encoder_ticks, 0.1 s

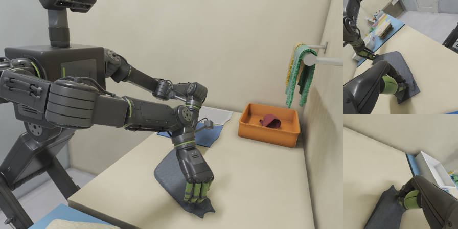R joints 92 16 -108 84 -122 83 -70, 576 -89 853, 0 0 -100, 82 -58 0, 0, tips 14 42 124, 22 47 125, 4 49 127, -13 47 122, -28 49 110. L joints 44 50 -42 105 93 -80 -50, 418 182 853, 0 0 -100, 1 100 0, 0, tips 14 -38 126, 21 -52 126, 5 -51 126, -13 -47 122, -28 -49 109. Torso joints 371. Base. Camera 712 -644 1293, -36 87 -34, 92 40 5
3099,2234,814,3004,656,2993,1250,0,14,42,124,22,47,125,4,49,127,-13,47,122,-28,49,110,2545,2615,1567,3241,3104,1134,1481,0,14,-38,126,21,-52,126,5,-51,126,-13,-47,122,-28,-49,109,371,0,0,2048

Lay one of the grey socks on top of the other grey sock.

3087,2226,808,2989,648,2984,1253,0,17,60,117,20,38,120,4,42,123,-13,47,122,-28,49,110,2533,2614,1564,3232,3097,1143,1466,0,16,-61,117,20,-38,121,5,-44,123,-13,-47,122,-28,-50,109,371,0,0,2048
